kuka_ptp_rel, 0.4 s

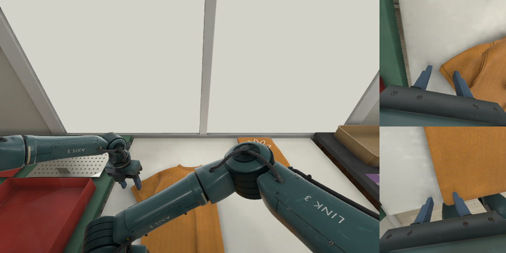R joints 76 -18 -112 88 -102 75 110, 247 146 807, -1 -6 -100, 0 -100 6, 47. L joints 84 37 -114 79 -85 60 31, 510 224 805, -2 -8 -100, -16 -98 8, 51. Torso joints 412. Base. Head 0 35. Camera 117 0 1357, 82 0 -57, 0 -100 0

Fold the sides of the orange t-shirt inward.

R: PTP_REL {A1 -1.42, A2 -0.41, A3 -1.34, A4 -1.52, A5 -0.88, A6 -1.06, A7 -0.43}
L: PTP_REL {A1 -1.46, A2 -0.74, A3 -0.10, A4 -1.47, A5 -0.26, A6 -1.06, A7 -0.50}
